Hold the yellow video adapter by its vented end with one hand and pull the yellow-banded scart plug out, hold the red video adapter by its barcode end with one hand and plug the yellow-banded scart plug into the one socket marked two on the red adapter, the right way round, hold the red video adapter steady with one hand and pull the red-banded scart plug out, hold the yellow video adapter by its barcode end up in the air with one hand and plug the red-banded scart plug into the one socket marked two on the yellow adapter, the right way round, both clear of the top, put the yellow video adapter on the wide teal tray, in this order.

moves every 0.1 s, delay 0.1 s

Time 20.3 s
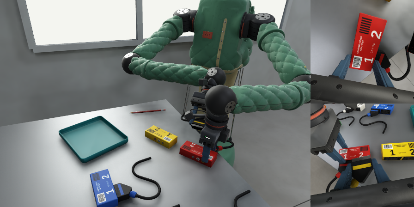C527 R539615421463561429411500546046e467586546 L546625398499600507552495585054e654587461

R497525496e502486493 L500499505500494500500
R499518499e503492495 L500499503
R499512500e503495496
R500505501e504498496 L500499502500499500500
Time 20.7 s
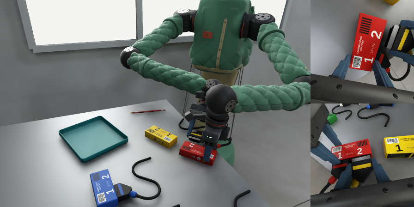C527 R538626419464561429411500546046e467580545 L547625399498600507546495588054e654588462

R500501501
hold
hold
R499500500
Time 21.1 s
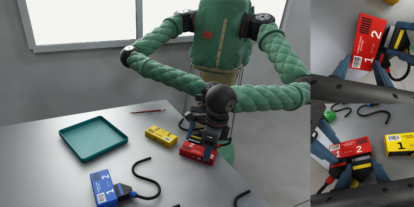C527 R538626418464561429411500546046e467580545 L547625399498600507546495589054e655588462

R499501499501500500500
R499502498
R498501498
R498500499
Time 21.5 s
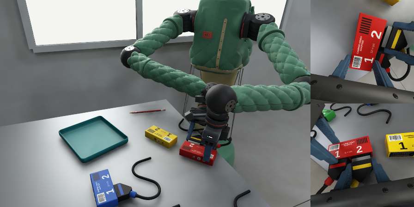C527 R538628417464562430411500546046e468580544 L547625399498600507546495589054e654588462

R498498499
R498498498
R498498498
R499499499 L500499502500501500500
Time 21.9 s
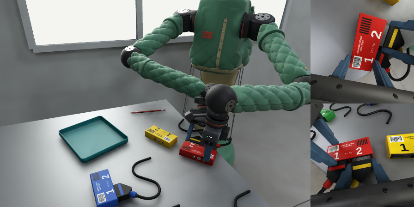C527 R537628416464562430411500546046e468580544 L547625399498600507546495589054e655588462

R498499499 L500499502500502500500
R498498498 L501499503501503500500
R497499497 L501499503501504500500
R496499495499500501500 L501499504502505500500
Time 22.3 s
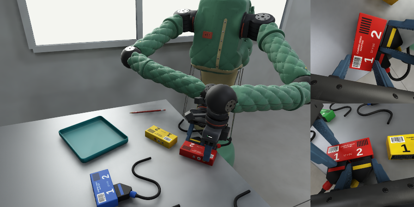C527 R537628415464562430411500546046e468580544 L547625399498600507548495588054e655588461

R495499494 L501499505502506499500
R494499493 L501499506502507499500
R494499493 L501499507502507499500
R495500494 L501499507503506499500
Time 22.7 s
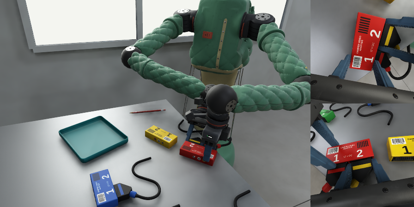C527 R536628414463562430411499546046e469580543 L547625399498600507551495586055e655587461

hold
R497499497499500500500 L500499505502502499500
R498499499 L499499504501499500500
R499498501 L499499503500497500500
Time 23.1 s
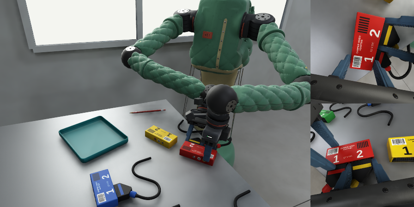C527 R536628414463561430411500546046e469580543 L547625399498600507549495587055e655588461

R500498502500500500500 L499499501500497500500
L499499501
R499498501 L500499501500500500500
hold
L500499502
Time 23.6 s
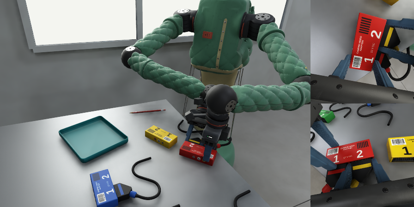C527 R536628414463562430411500546046e469580543 L547625399498600507547495588054e655588461

hold
hold
R499498501500500500510
R500498501500500500504
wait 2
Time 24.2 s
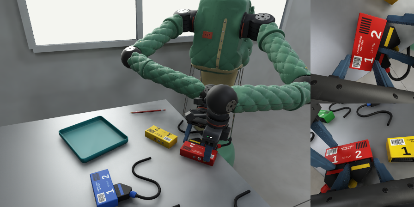C527 R536628414463562430411499546051e469580543 L547625399498600507547495588054e655588461

hold
hold
R500497503
R502494507
R505489511
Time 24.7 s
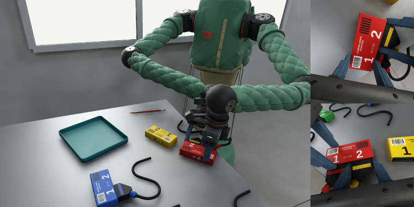C527 R536627415463562430411499546050e468580544 L547625399498600507547495588054e655588461

R508485515
R516485512
R526487501e518493485
R531491492e526482477 L500499501e489505502
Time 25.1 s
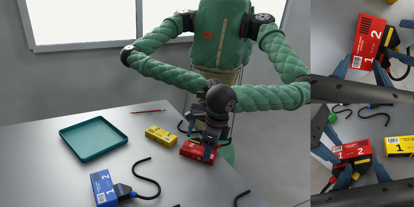C527 R541622419464562430411500546050e470578542 L547625399498600507547495588054e655588461

R529494487e527481477
R518499488e522493484
R507501490
R500502494
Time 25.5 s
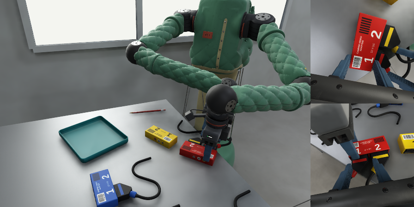C527 R552621413463562430411499546050e478572535 L547625399498600507547495588054e654589462

R499501498 L499499502
hold
hold
hold
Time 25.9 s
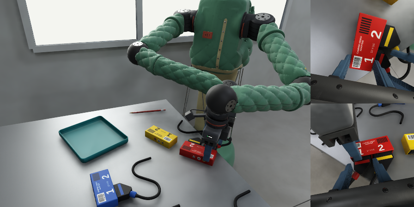C527 R552622412463562430411499546050e478572535 L547625399498600507547495588054e654589462

hold
L500499501
hold
R499498502
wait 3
R499501498499501499500
R498503495
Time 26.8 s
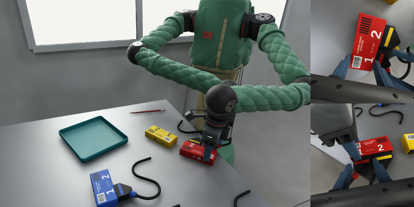C527 R551622412463562430411500546050e478573535 L547625399498600507547495588054e654589462

R498505494
R497504494
R496505494
R495507493 L499499503
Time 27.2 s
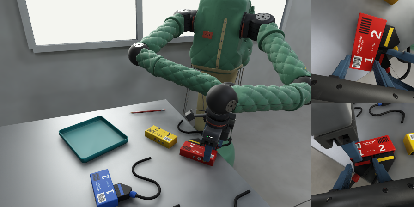C527 R551623410463561430412500547050e480574534 L547625399497600506547496588054e655589462

R495508493
R494508493499499499460
R494508493499499498460
R495508493499499498460
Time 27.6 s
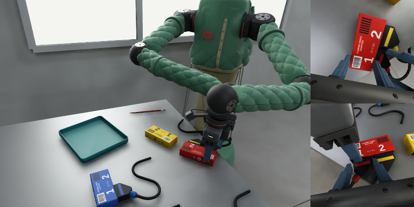C527 R551624410461561431413499549051e481574534 L547625398497600505546497589054e654589462

hold
R495506495499498499490 L501500505
R495506495499498499490
R495506495499498499490
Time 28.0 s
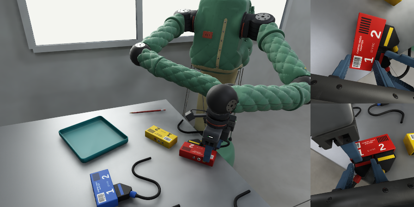C527 R550624409461562431413499549041e481574534 L546625398497600505546497589054e654589462

R496505496 L500500505501502499500
R496505498500498498500 L499500504
R497505499 L499500503501501500500
R498505501 L499500502500501500500
R499504502 L499500501
R500504504 L499500501499501500500
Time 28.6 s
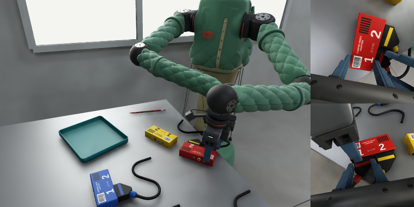C527 R550624409462561431413500548041e480574534 L546625398497600505546497589054e654589462

R502504505
R503505506
R504505506501499499490 L499500502500502500500
R504505506501499499490 L500500503501502499500
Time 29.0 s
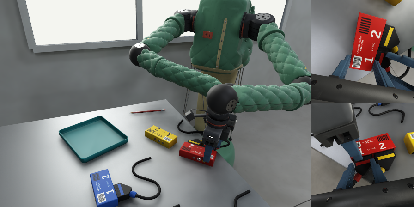C527 R552624410462561430412500548037e480575534 L546625398497600505546497589054e654589462

R504505505501499499490e505500497 L500500504
R503504503501499499490e504493496 L501499505501502499500
R501504500500499499471
hold
